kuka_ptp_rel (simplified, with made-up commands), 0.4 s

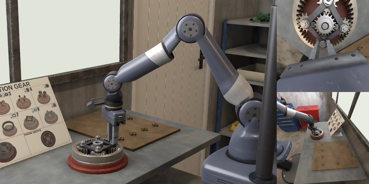R joints -30 44 78 0 57 -37, 494 253 90, 1 1 -100, 92 -38 0, 27. Torso joints 542. Base. Camera -532 1414 673, 60 -76 -25, -78 -62 2

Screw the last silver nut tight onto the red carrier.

PTP_REL {A1 0.08, A2 -0.15, A3 0.29, A4 0.07, A5 -0.31, A6 -51.21}
